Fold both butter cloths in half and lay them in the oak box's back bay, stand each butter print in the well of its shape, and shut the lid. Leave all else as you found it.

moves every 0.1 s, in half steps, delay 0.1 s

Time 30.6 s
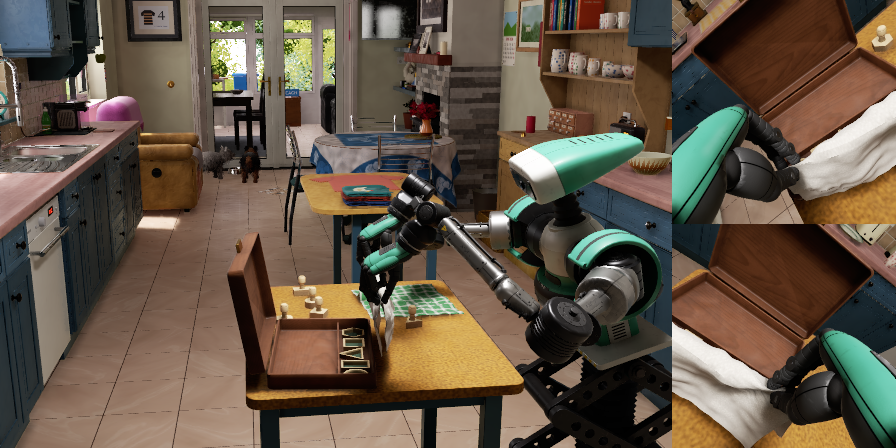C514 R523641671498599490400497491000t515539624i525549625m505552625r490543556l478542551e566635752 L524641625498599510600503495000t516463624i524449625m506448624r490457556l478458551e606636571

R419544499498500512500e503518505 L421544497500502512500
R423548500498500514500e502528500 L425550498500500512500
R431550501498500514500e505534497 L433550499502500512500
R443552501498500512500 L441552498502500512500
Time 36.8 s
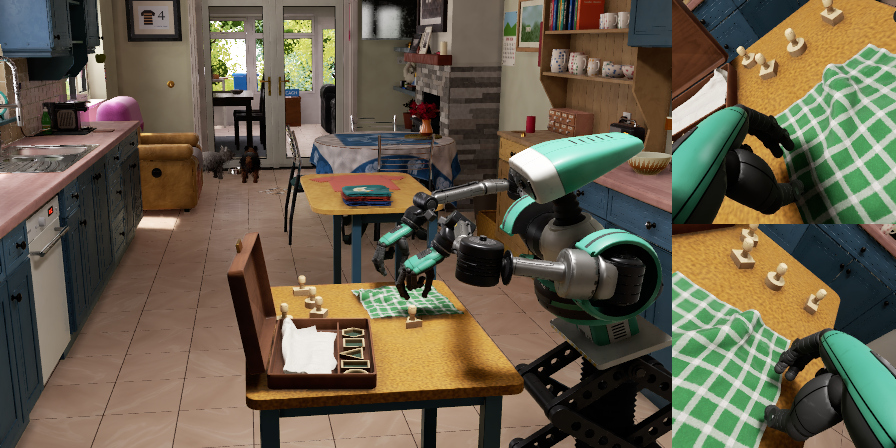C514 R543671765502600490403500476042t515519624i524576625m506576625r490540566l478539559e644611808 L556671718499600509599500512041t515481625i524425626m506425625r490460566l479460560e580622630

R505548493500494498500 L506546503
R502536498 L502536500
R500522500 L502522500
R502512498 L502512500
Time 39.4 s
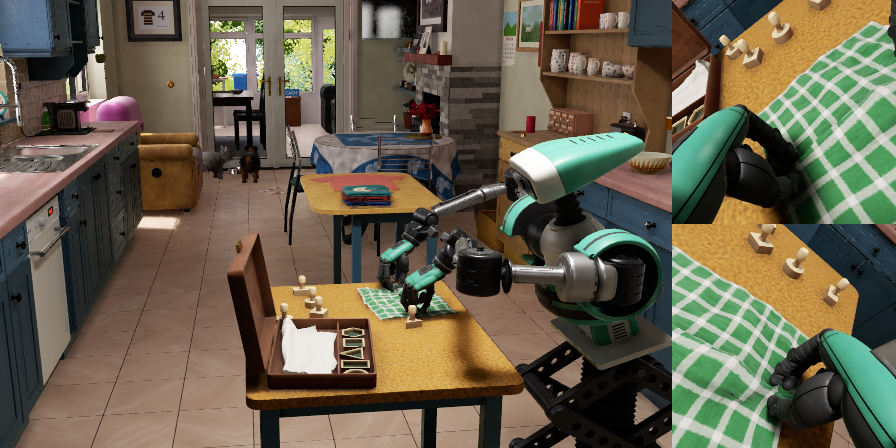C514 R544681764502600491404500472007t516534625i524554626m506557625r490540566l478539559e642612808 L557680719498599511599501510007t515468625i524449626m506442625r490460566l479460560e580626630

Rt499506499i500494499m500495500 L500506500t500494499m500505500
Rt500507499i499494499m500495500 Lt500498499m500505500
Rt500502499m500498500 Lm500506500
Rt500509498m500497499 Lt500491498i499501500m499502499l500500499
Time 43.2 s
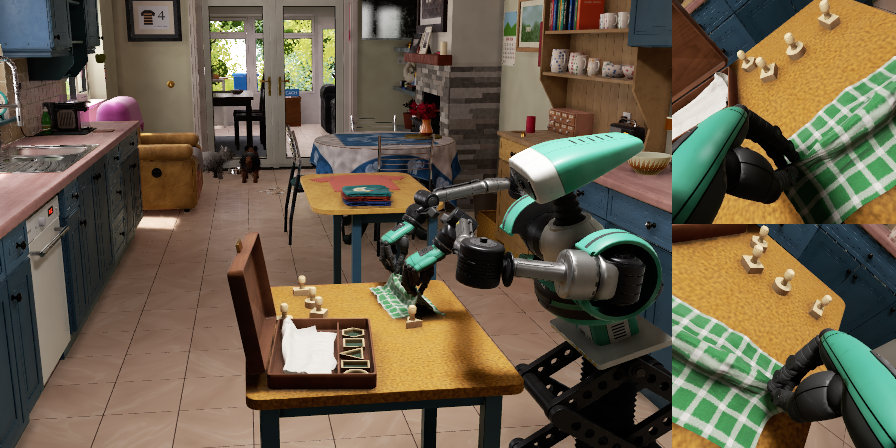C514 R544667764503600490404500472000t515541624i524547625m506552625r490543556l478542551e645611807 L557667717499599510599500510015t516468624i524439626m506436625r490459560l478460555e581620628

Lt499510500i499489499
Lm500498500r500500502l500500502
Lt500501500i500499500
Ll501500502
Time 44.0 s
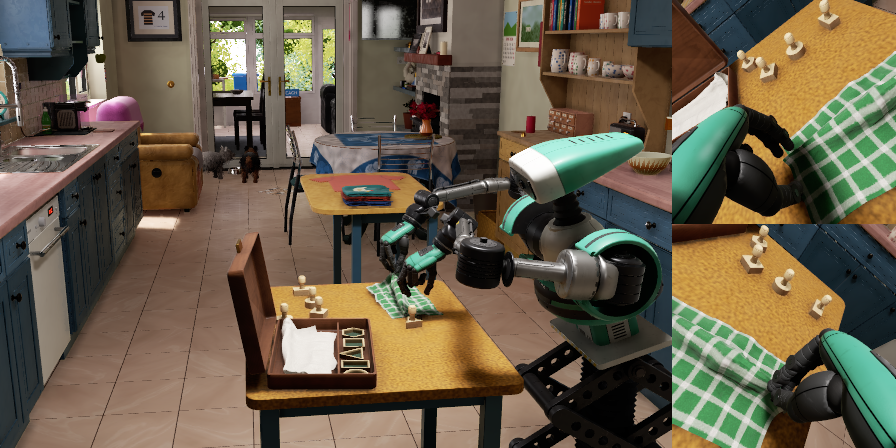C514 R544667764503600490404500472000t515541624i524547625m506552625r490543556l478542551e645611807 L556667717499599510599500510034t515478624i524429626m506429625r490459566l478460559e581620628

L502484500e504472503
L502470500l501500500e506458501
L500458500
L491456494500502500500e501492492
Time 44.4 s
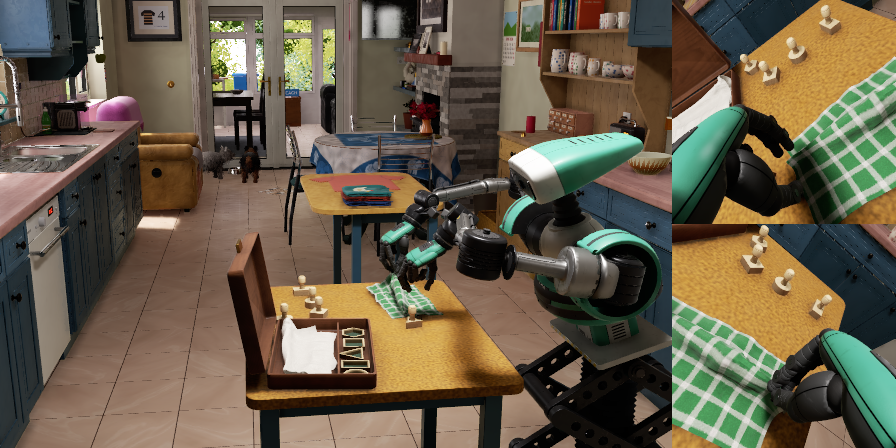C514 R544667764503600490404500472000t515541624i524547625m506552625r490543556l478542551e645611807 L557661717499599510599500510034t515478624i524429626m506429625r490459566l479461559e581614628

L465464480500504502500
L437476465502506502500
L418486456501506504500
L411492451501506506500
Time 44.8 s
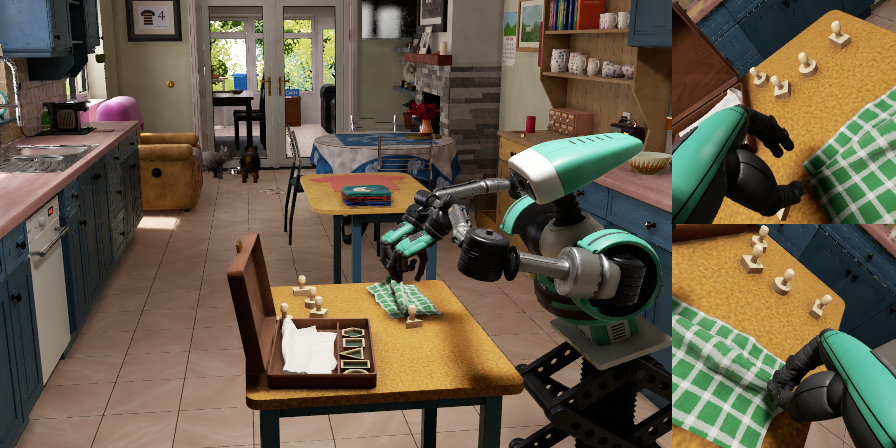C514 R544667764503600490404500472000t515541624i524547625m506552625r490543556l478542551e645611807 L545656711497599511600502506034t515478624i524429626m506429625r490459566l479461559e581615622

L407496450501508506500e505504454
L409500451503508507500
L409502449503508507500
L409510449501508506500
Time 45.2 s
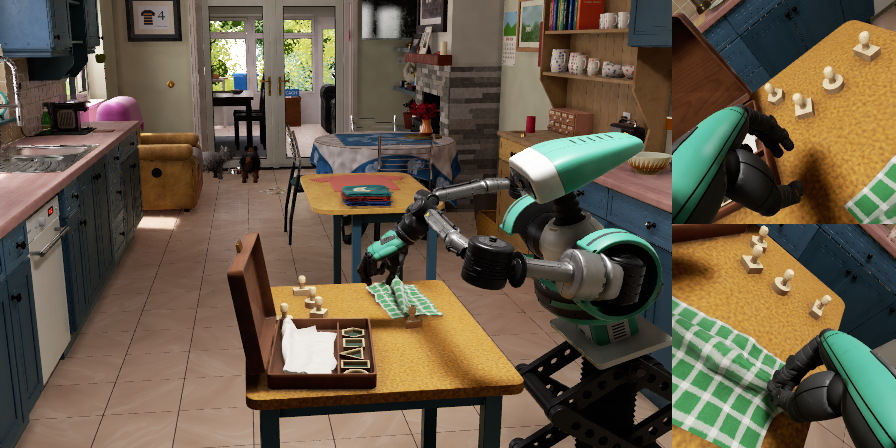C514 R544667764503600490404500472000t515541624i524547625m506552625r490543556l478542551e645611807 L525655701494599512600506501034t515478624i524429626m506429625r490459566l479461559e582617614

L409516451503508507500
L410520453503508509500e501518482
L413522451503508509500e500516490
L413524451503506507500e499520496
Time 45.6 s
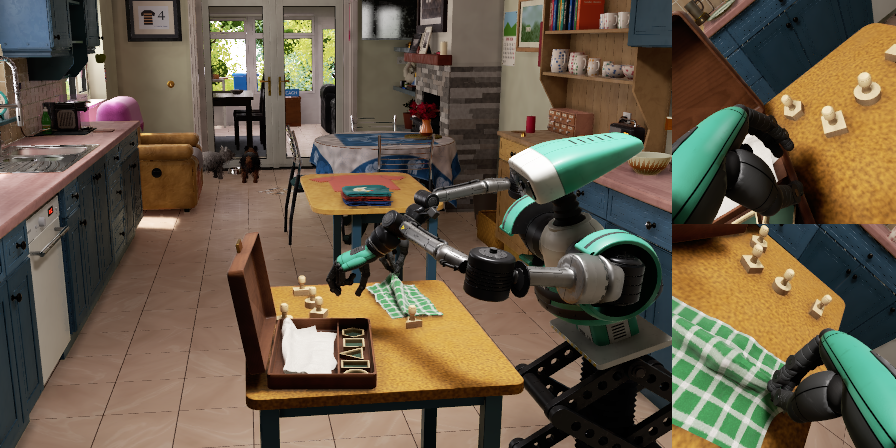C514 R544668764503600490404500472000t515541624i524547625m506552625r490543556l478542551e645611807 L508659692491599514599510495034t515478624i524429626m506429625r490459566l479461559e582621611

R500498500 L416524454503506507500
L426526459501506506500
L444516471501506504500
L466510484
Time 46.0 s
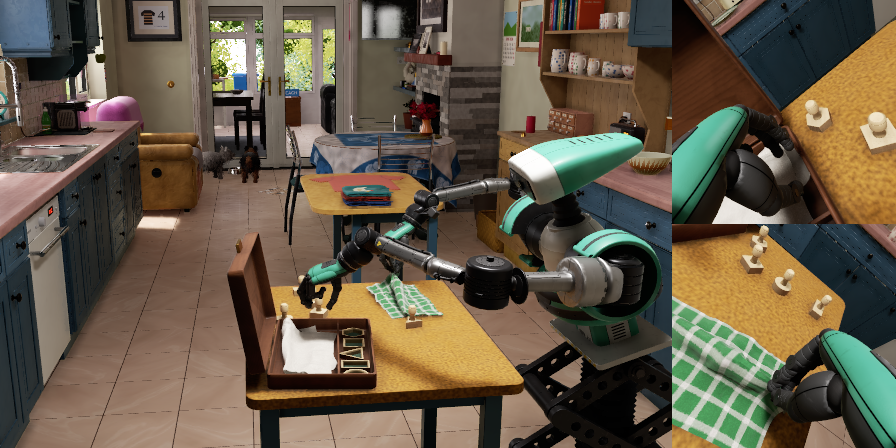C514 R544667764503600490404500472000t515541624i524547625m506552625r490543556l478542551e645611807 L491664682488598515599513491034t515478624i524429626m506429625r490459566l479461559e582625611

L487502496502500502500
L498500500
hold
hold
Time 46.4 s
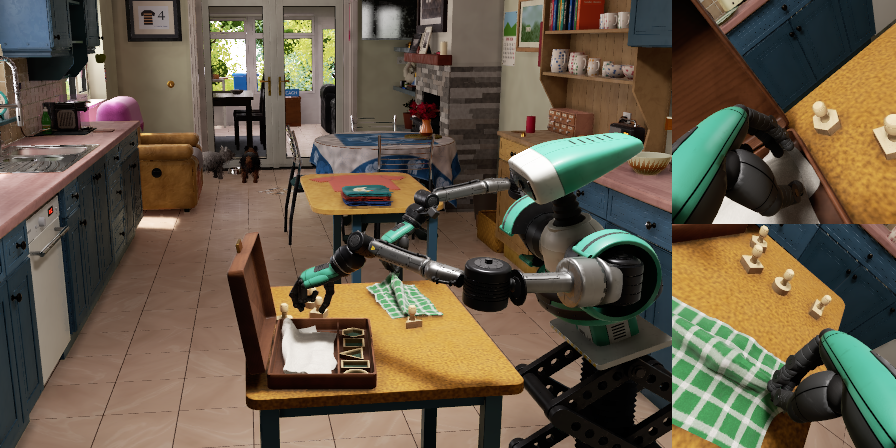C514 R544667764503600490404500472000t515541624i524547625m506552625r490543556l478542551e645611807 L488665681487598516598514490034t515478624i524429626m506429625r490459566l479461559e581627612

hold
hold
L502498502
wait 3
Lt502499500i500498500
Lt520493500i501489501m500492502r500501503
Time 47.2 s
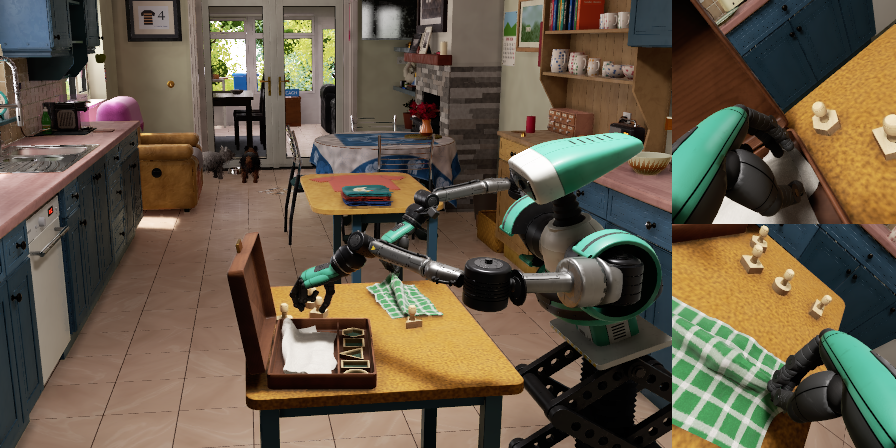C514 R544667764503600490404500472000t515541624i524547625m506552625r490543556l478542551e645611807 L488665681487598516598514490034t515478624i524429626m506429625r490459566l479461559e581627612

Lt543471490i502460494m500474505r500500521l500501509
Lt549451474i503442482m499443495r496468551l495489534
Lt530439460i501450478m498433478r493415541l486451543
Lt497443458i501468478m498449474r493399506l478424520
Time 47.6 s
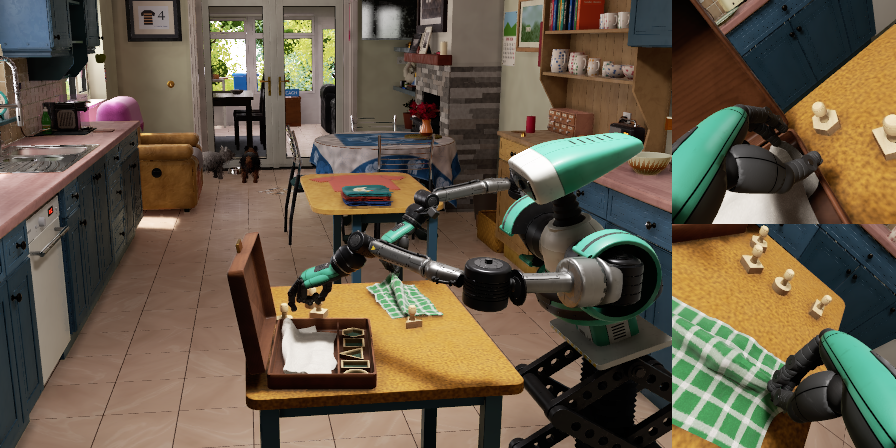C514 R544667764503600490404500472000t515541624i524547625m506552625r490543556l478542551e645611807 L488665681487598516598514490045t565443609i526379616m506385627r488447607l479458584e581627612

Lt485463471i500486487m499475481l485434495
Lt492485487i499498498m500497498r500483491l492471488
Lt498501502i495516514m499515512r501501502l498491493
Lt498518512i490547527m499559521r502533517l501509506
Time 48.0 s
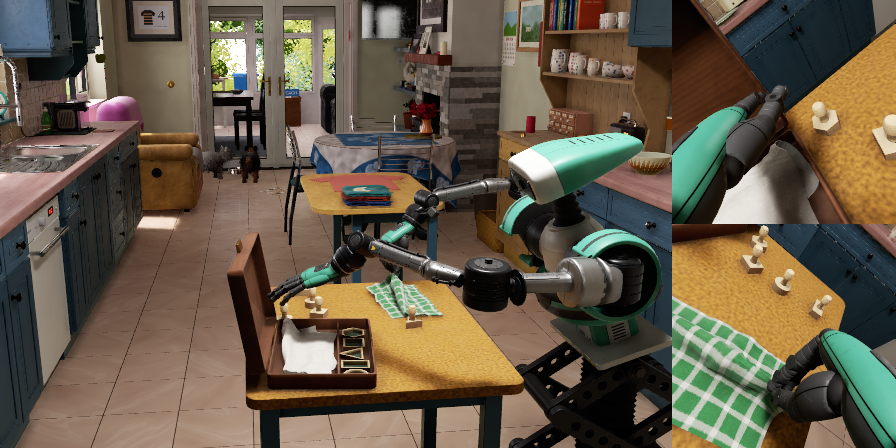C514 R544667764503600490404500472000t515541624i524547625m506552625r490543556l478542551e645611807 L488665681487598516598514490026t559397574i526361601m505351607r483362604l458386593e581627612

Lt487532514i492574523m500594493r505578504l510546510
Lt474543506i496572509m502584458r506589470l518573486
Lt470541495i500544499m503545453r505560446l516560463
L500498500t478528493m502511474l513526459
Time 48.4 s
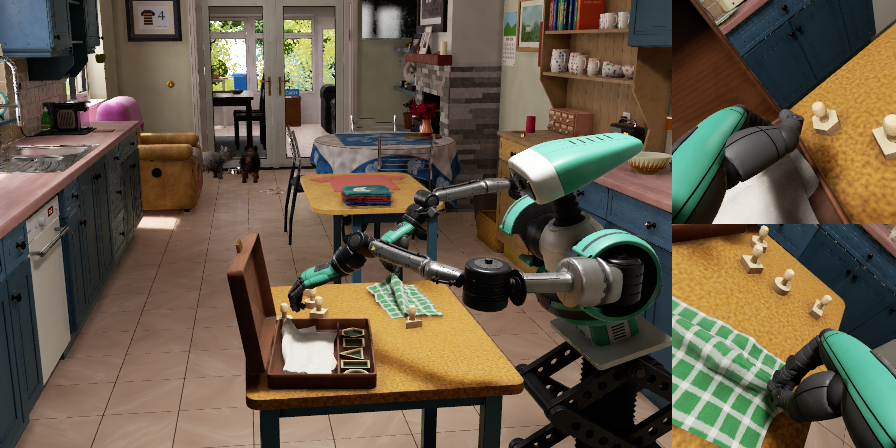C514 R544667764503600490404500472000t515541624i524547625m506552625r490543556l478542551e645611807 L488665681487598516598514490000t539434588i516440627m505452592r489452596l469450592e581627612

Lt489512495i500505499m500502493
Lt495505498m500500495r500500496
L502504500t497503499i500504499m500500496l500500498
L506518503t498502499i500502499
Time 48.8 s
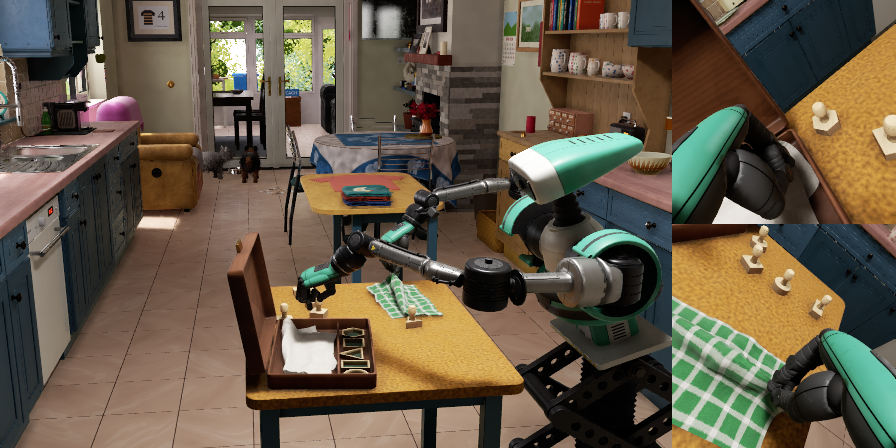C514 R544667764503600490404500472000t515541624i524547625m506552625r490543556l478542551e645611807 L488665681487598516598514490000t523454581i517449626m506457577r490460566l478461561e581627613

L508534503i500502499
L508542501
L506544501500500502500
L504540501i500498501
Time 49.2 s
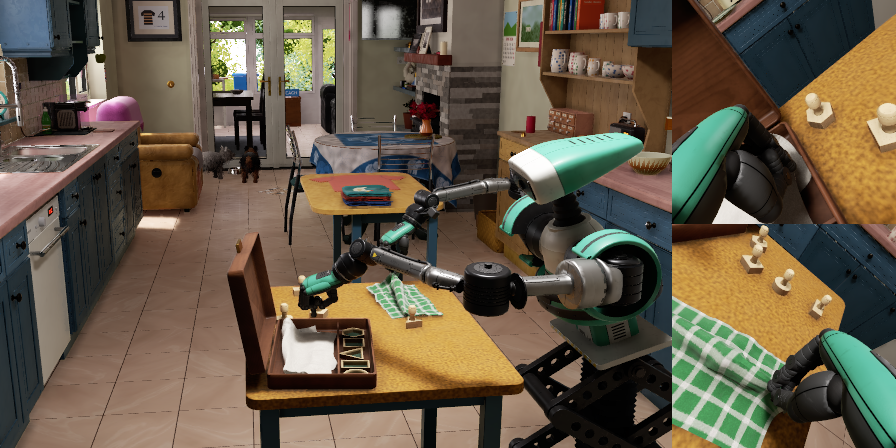C514 R544667764503600490404500472000t515541624i524547625m506552625r490543556l478542551e645611807 L490672682487598516598515490000t521456580i518454624m506456574r490460566l478461560e582631611

L502528500i500498501
L500516498
L500506500
L500502500
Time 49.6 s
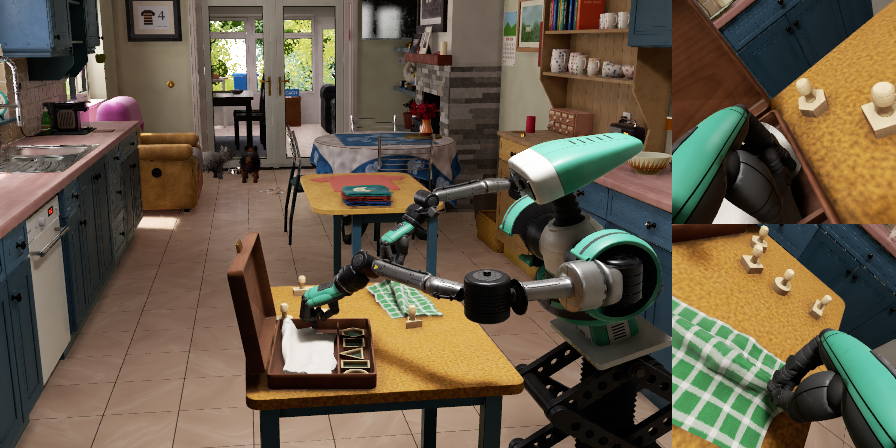C514 R544667764503600490404500472000t515541624i524547625m506552625r490543556l478542551e645611807 L490677682486598516598515490000t521456580i518452625m506456574r490460566l478461560e582633611

L502502500
hold
hold
hold
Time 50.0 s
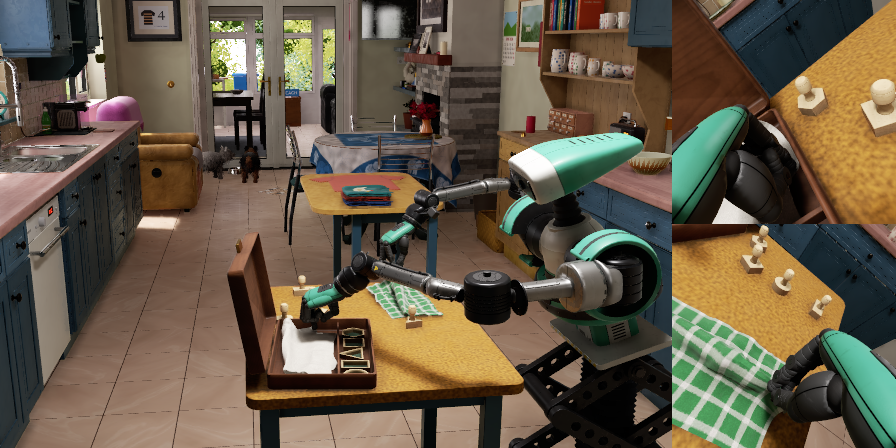C514 R544667764503600490404500472000t515541624i524547625m506552625r490543556l478542551e645611807 L490678682486598516598515490000t521456580i518452625m506456574r490460566l478461560e582633611

L500500500
hold
L500502500
L500502500
L500502500
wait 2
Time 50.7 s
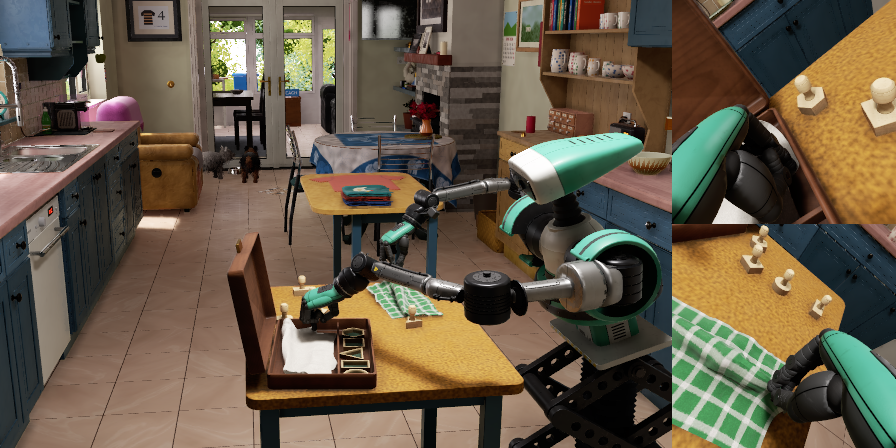C514 R544667764503600490404500472000t515541624i524547625m506552625r490543556l478542551e645611807 L490678682486598516598515490000t521456580i518452625m506456574r490460566l478461560e582634611

hold
L500502500
L500504500
L502506500
L502504500
L500504500
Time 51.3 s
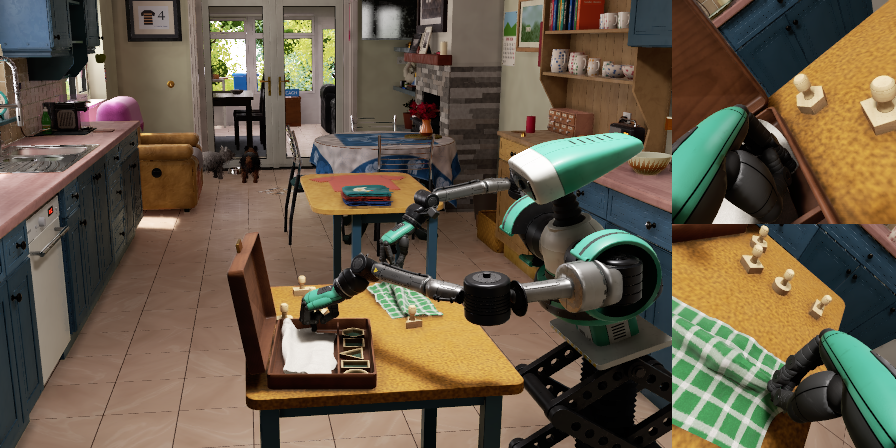C514 R544667764503600490404500472000t515541624i524547625m506552625r490543556l478542551e645611807 L490679682486598516598515490000t521456580i518452625m506456574r490460566l478461560e582634611

hold
Li499500500
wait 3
L506502499
L512502498
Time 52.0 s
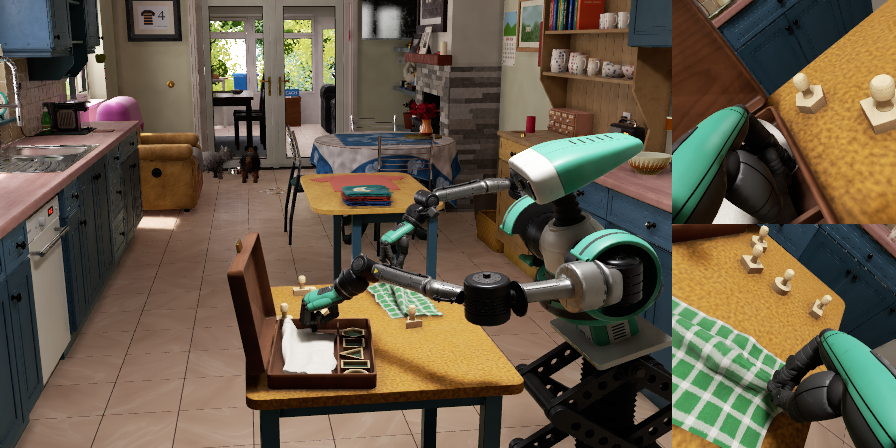C514 R544667764503600490404500472000t515541624i524547625m506552625r490543556l478542551e645611807 L490679682486598516598515490000t521456580i517452624m506456574r490460566l478461560e582634611

L519502497
L523502498500500498500
L523502498
L519502497
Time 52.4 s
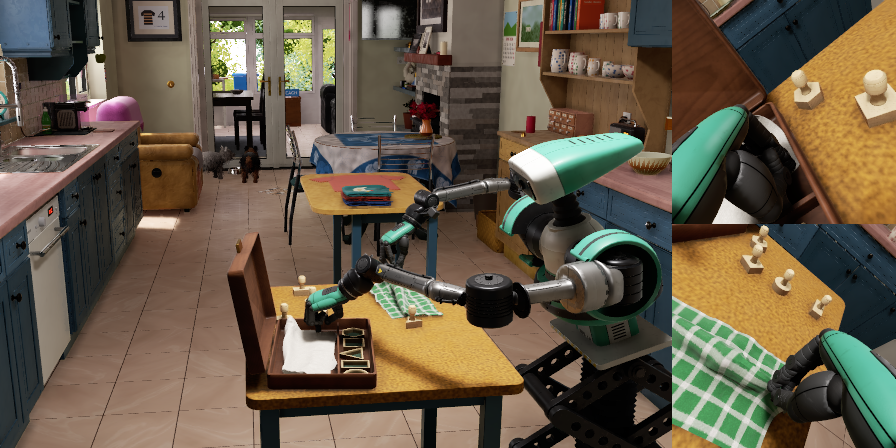C514 R544667764503600490404500472000t515541624i524547625m506552625r490543556l478542551e645611807 L493679682486598517598515490000t521456580i517452625m506456574r490460566l478461560e583634608

L514502498
hold
hold
hold
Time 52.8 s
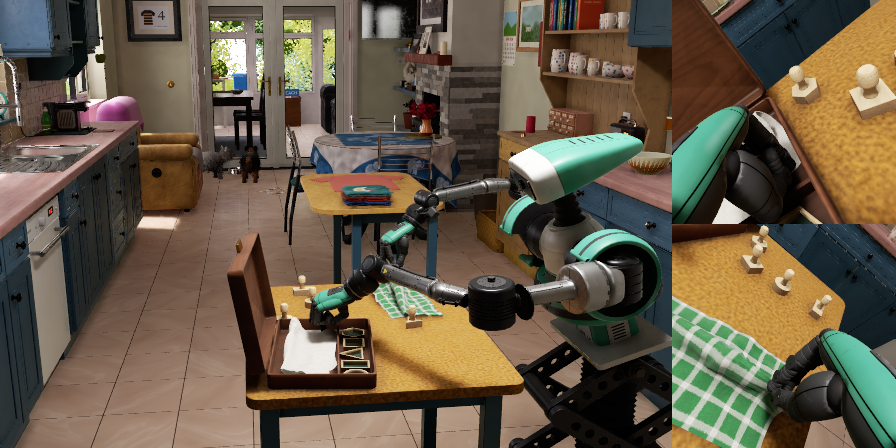C514 R544667764503600490404500472000t515541624i524547625m506552625r490543556l478542551e645611807 L496679681487598517598515490000t521456580i517452625m506456574r490460566l478461560e583634606

L500490500
L500476500
L503462496
L510458489
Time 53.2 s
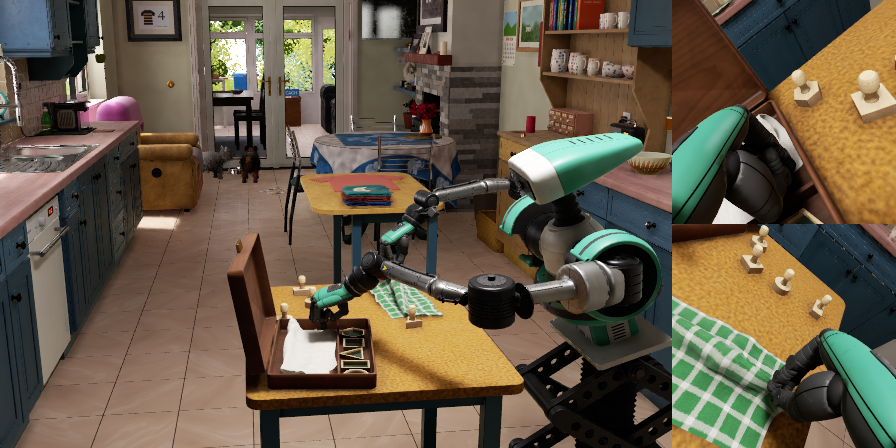C514 R544667764503600490404500472000t515541624i524547625m506552625r490543556l478542551e645611807 L496676681487598516598515490000t521456580i517452625m506456574r490460566l478461560e583634606

L518470477
L524488467e514488462
L524498465
L521498473
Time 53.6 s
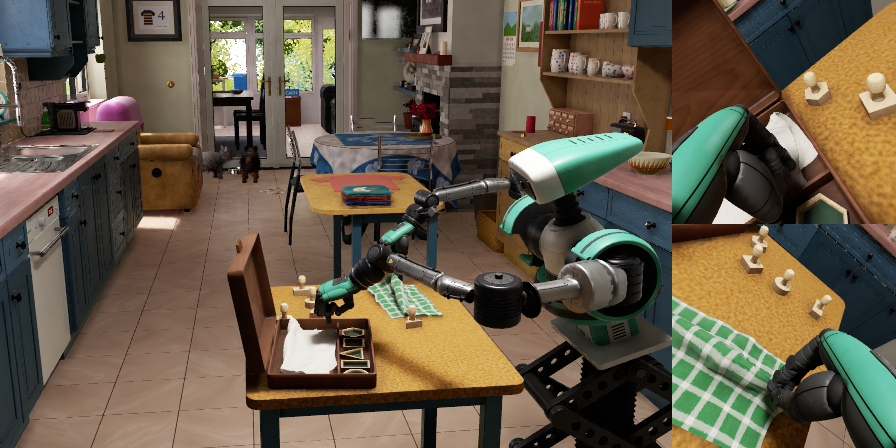C514 R544667764503600490404500472000t515541624i524547625m506552625r490543556l478542551e645611807 L500671675487598516598515490000t521456580i517452625m506456574r490460566l478461560e586630598

L512500486
L503500494
hold
L500500500
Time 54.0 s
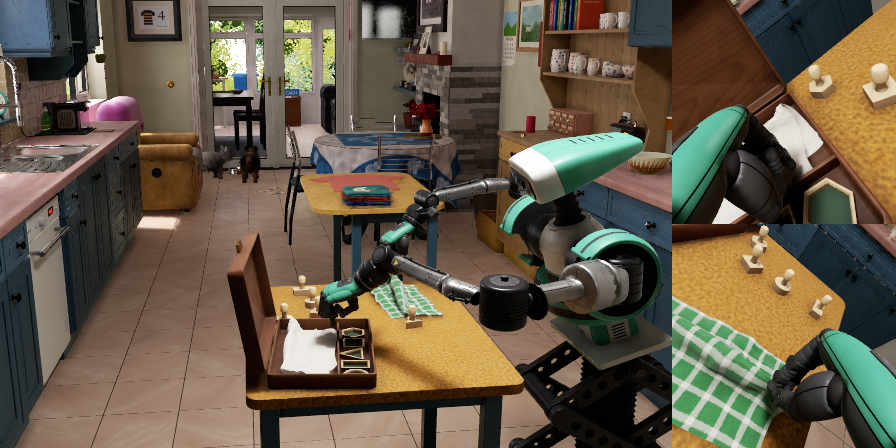C514 R544667764503600490404500472000t515541624i524547625m506552625r490543556l478542551e645611807 L502672673487598516598515490000t521456580i517452625m506456574r490460566l478461560e587631596

L502502500
L501514504
L503528509498500500500
L503534507
L501530504
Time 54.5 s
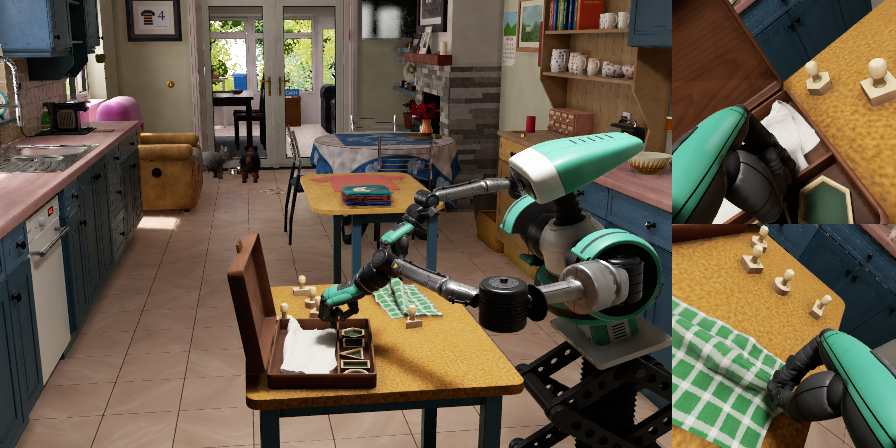C514 R544667764503600490404500472000t515541624i524547625m506552625r490543556l478542551e645611807 L502676674487598516598514490000t521456580i517452625m506456574r490460566l478461560e587633597

L500520500
L500508500
L500502500
L502502500
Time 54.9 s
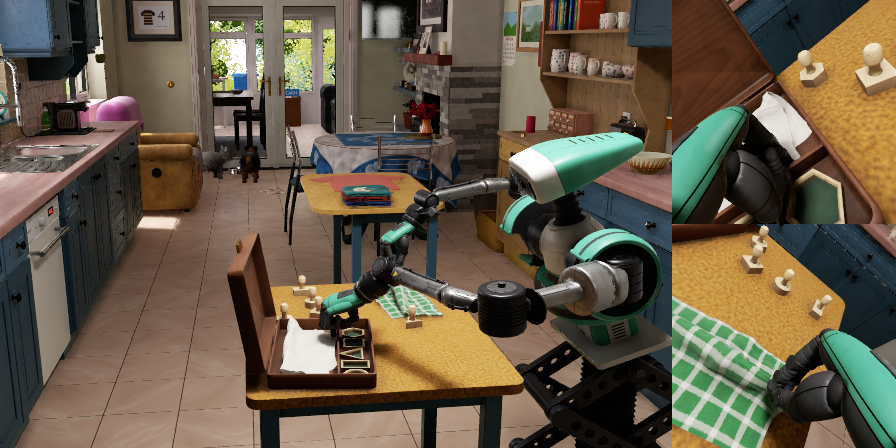C514 R544667764503600490404500472000t515541624i524547625m506552625r490543556l478542551e645611807 L502679674487598516598514490000t521456580i517452625m506456574r490460566l478461560e587634597

hold
hold
hold
L500502500
L500504500
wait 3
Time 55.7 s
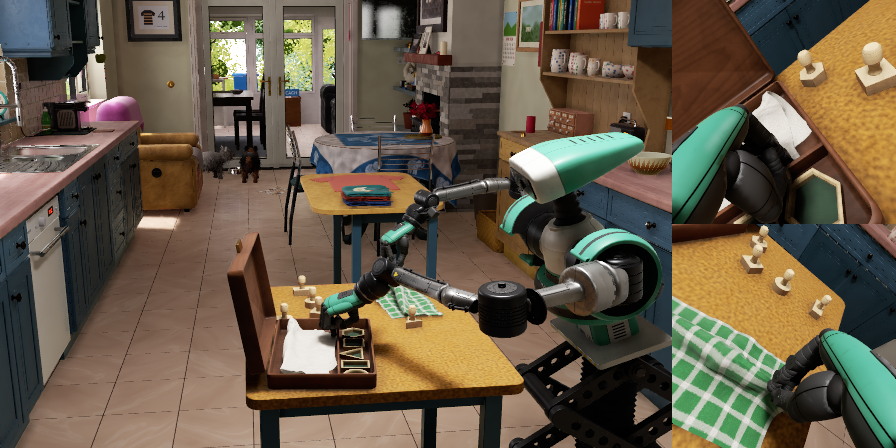C514 R544667764503600490404500472000t515541624i524547625m506552625r490543556l478542551e645611807 L502679674487598516598515490000t521456580i517452625m506456574r490460566l478461560e587635597

hold
L499502504
L498502510
L497502516
L495502519502500500500
L494502521
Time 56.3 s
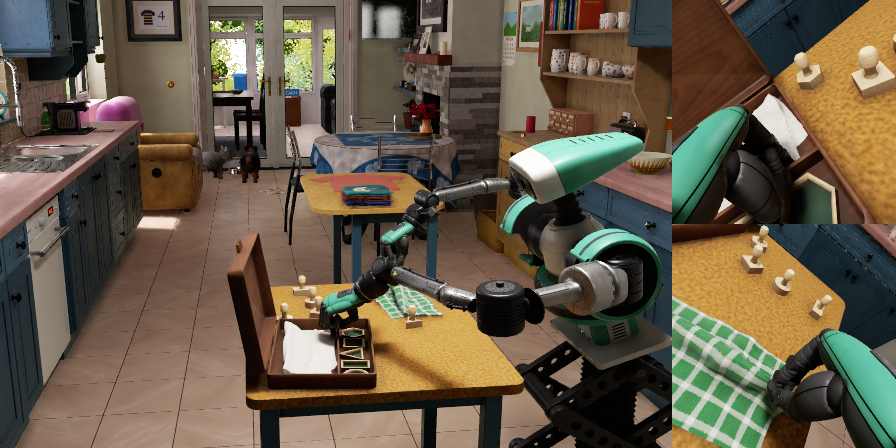C514 R544667764503600490404500472000t515541624i524547625m506552625r490543556l478542551e645611807 L502679677487598516598515490000t521456580i517453624m506456574r490460566l478461560e586635599

L492502521
L491502517i500499500
L491502517
L494502513
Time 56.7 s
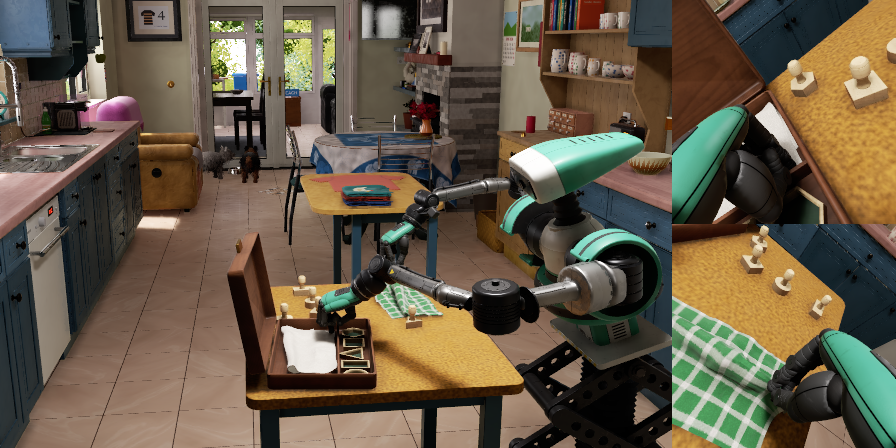C514 R544667764503600491404500472000t515541624i524547625m506552625r490543556l478542551e645611807 L500680681487598516598515490000t521456580i518454624m506456574r490460566l478461560e584635603

hold
L500500502
hold
hold
L500486500i499497501
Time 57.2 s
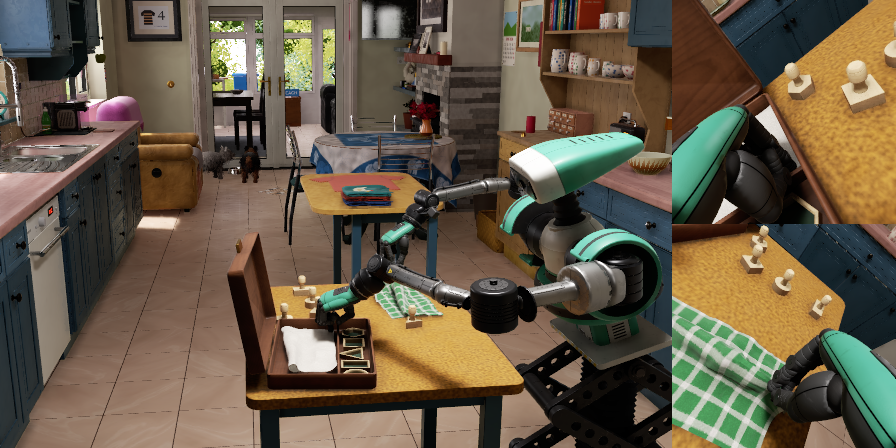C514 R544667764503600490404500472000t515541624i524547625m506552625r490543556l478542551e645611807 L500680682487598517598515490000t521456580i518455624m506456574r490460566l478461560e584635604

L500468500i499496501
L500450500i500497501
L506442503
L522436514498498498500i500498501
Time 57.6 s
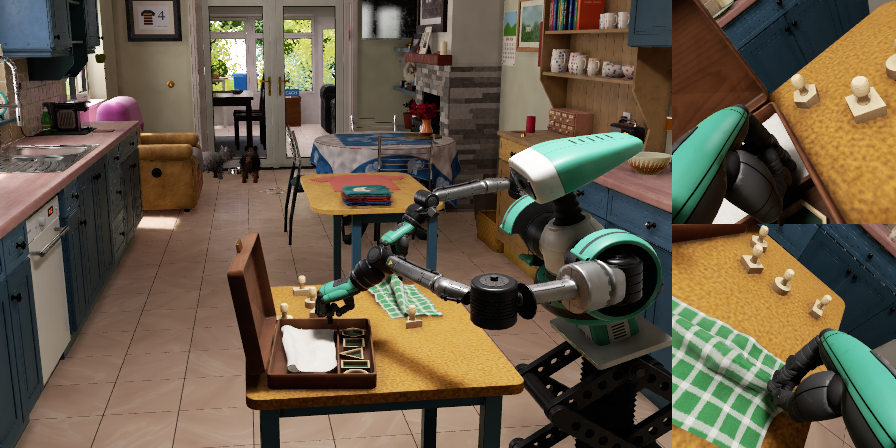C514 R544667764503600490404500472000t515541624i524547625m506552625r490543556l478542551e645611807 L500671682487598517598515490000t521456580i518453624m506456574r490460566l478461560e584632604

L542436527499494496500e497460508
L564440543497490493500i499499500
L579446551497488491500
L588456557497488491500
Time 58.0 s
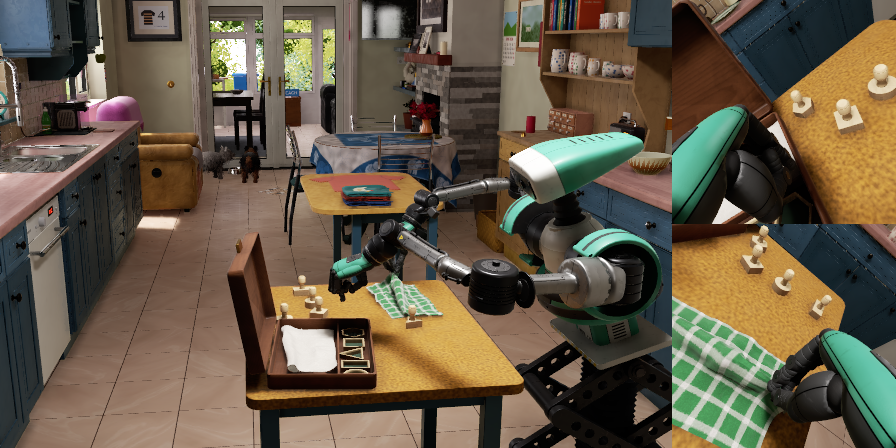C514 R544667764503600490404500472000t515541624i524547625m506552625r490543556l478542551e645611807 L512658690490598514599511496000t521456580i517452624m506456574r490460566l478461560e583624607

L590466557497490491500e493470533
L594480560497490491500i500501500e494472537
L594490560497492493500
L595494562497492493500i500501500
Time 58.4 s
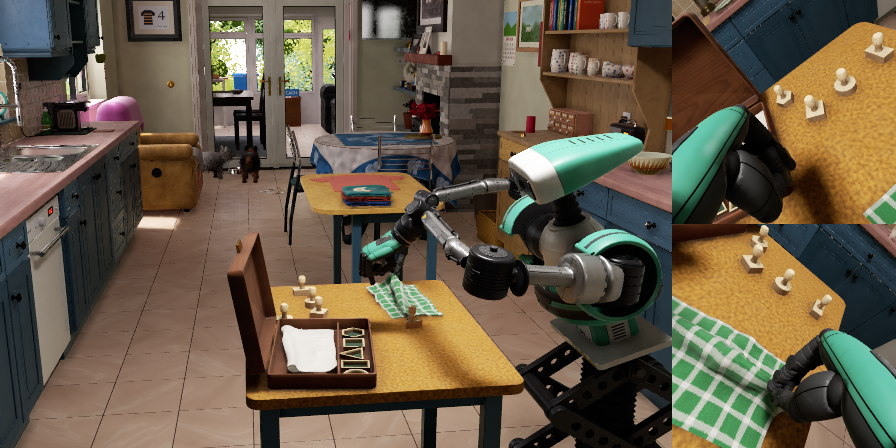C514 R544667764503600490404500472000t515541624i524547625m506552625r490543556l478542551e645611807 L529654700493599512600506503000t521456580i517452625m506456574r490460566l478461560e582620612

L595502560497492493500
L594502560499492494500i500499500e497486558
L586502555499494494500e501474555
L566500543499496494500i500499500e505462543
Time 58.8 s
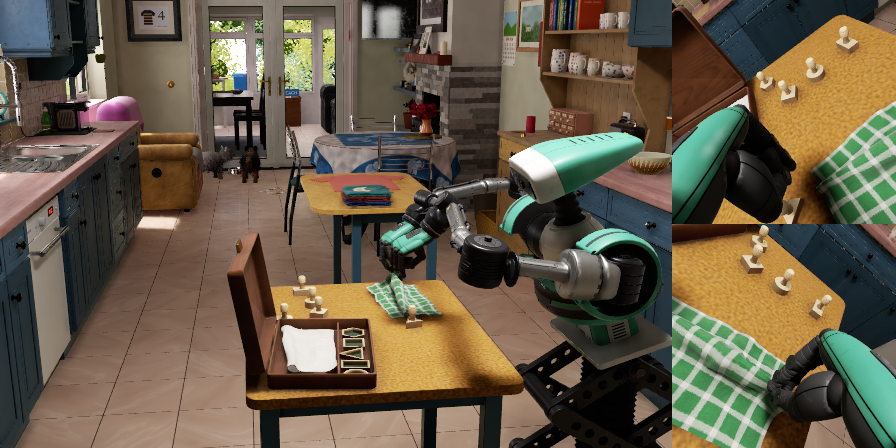C514 R544667764503600491404500472000t515541624i524547625m506552625r490543556l478542551e645611807 L549654713497599511600503509000t521456580i517453624m506456574r490460566l478461560e581618623

L544500528e507462530
L520500511500498498500i500498501e506476515
L508498503i500498501e503490507
Le500500500
